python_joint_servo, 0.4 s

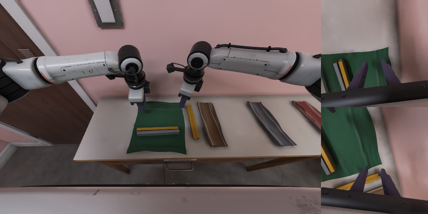R joints 90 31 -94 98 81 -83 3, 501 -117 859, 16 0 -99, 90 -42 15, 41. L joints 87 28 -90 102 -102 87 -14, 473 86 860, 16 1 -99, 99 2 16, 46. Torso joints 310. Base. Head 0 52. Camera 145 0 1272, 61 0 -79, 0 -100 0
right.servo_j([1.577, 0.541, -1.642, 1.715, 1.417, -1.446, 0.052])
right.gripper.move(0.041)
left.servo_j([1.518, 0.486, -1.568, 1.785, -1.776, 1.523, -0.247])
left.gripper.move(0.046)
torso.move(0.310)
base.move(0.000, 0.000, 0.000)
head.move(0.000, 0.909)

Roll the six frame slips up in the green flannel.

right.servo_j([1.575, 0.594, -1.609, 1.742, 1.474, -1.495, 0.261])
left.servo_j([1.526, 0.448, -1.547, 1.801, -1.709, 1.568, -0.199])
